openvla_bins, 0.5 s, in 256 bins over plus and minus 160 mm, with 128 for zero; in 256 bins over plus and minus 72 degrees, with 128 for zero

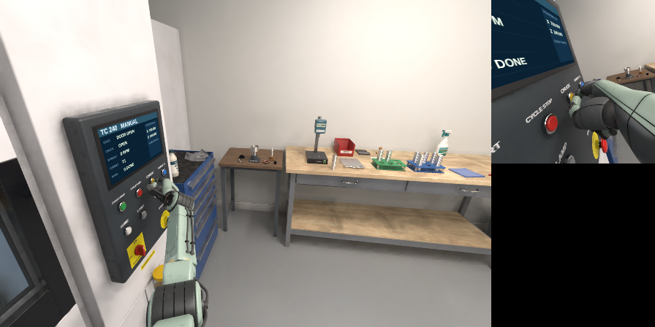R -394 133 926, -83 36 42, 16 -57 80, 0, tips 41 93 113, 35 133 145, 7 48 77, -13 45 71. Base. Head -67 22. Camera 863, 0 -93 -38

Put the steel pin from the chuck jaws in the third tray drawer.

186 136 109 128 128 128 0 128 128 128 128 128 128 128 128 128 128 128 128 128 128 128 128 128
